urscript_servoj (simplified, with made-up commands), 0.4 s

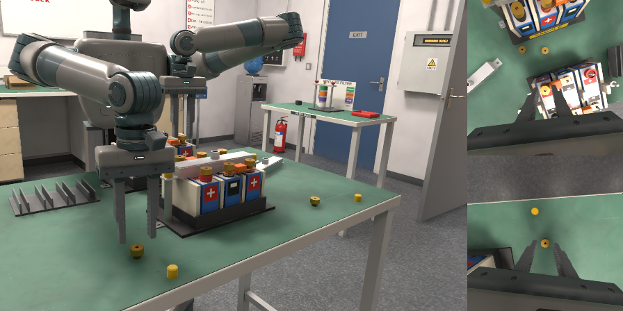R joints 96 8 -111 40 -71 82 -151, 812 -138 51, 0 0 -100, 0 -100 0, 44. L joints 114 31 -100 132 -73 79 101, 412 97 147, 0 0 -100, 5 -100 0, 35. Torso joints 649. Base. Camera 1440 -287 378, -85 46 -26, 47 88 5
right: servoj([1.6773, 0.1473, -1.9349, 0.6916, -1.2378, 1.4297, -2.6401])
right: rq_move(167)
left: servoj([1.9859, 0.5327, -1.7399, 2.3117, -1.2741, 1.3710, 1.7675])
left: rq_move(186)
set_torso([0.649])
set_base([0.000, 0.000, 0.0000])

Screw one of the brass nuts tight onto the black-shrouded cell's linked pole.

right: servoj([1.6768, 0.1475, -1.9350, 0.6921, -1.2381, 1.4287, -2.6398])
left: servoj([2.0922, 0.5133, -1.8652, 2.3121, -1.2430, 1.2581, 2.8163])
set_base([0.000, 0.000, -0.0002])
